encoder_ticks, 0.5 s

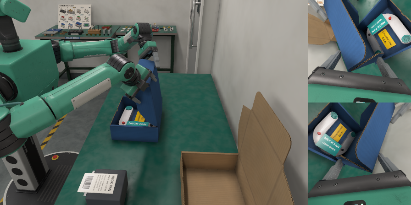R joints 105 45 -90 96 -67 57 -91, 662 -115 254, 28 63 -73, 55 52 66, 100. L joints 82 37 -57 95 93 -76 97, 662 90 254, 28 -62 -74, -55 53 -65, 101. Torso joints 510. Base. Camera 782 -896 687, -9 84 -53, 99 10 -1
3238,2560,1025,3135,1289,2700,1017,100,2982,2467,1398,3132,3103,1181,3154,101,510,0,0,2048

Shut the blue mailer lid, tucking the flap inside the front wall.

3142,2561,1093,3132,1419,2786,756,99,2920,2465,1422,3131,3248,1141,2927,100,510,0,0,2048
